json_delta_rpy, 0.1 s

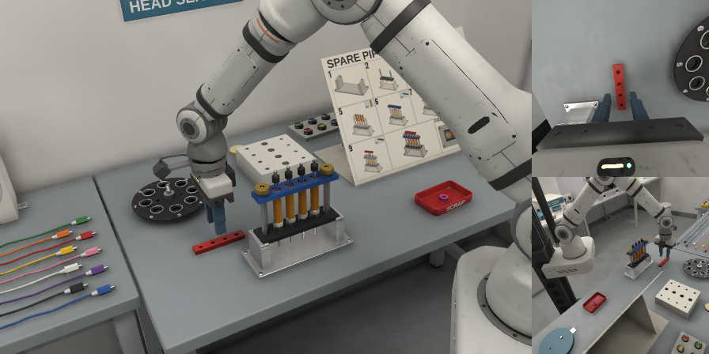R 618 -125 55, 0 0 -100, 69 -72 0, 33. Base. Camera 234 622 665, 29 -80 -52, -95 -31 -6

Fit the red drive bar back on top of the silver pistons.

{"arm": {"position": {"x": -0.4, "y": 0.3, "z": -2.6}}}
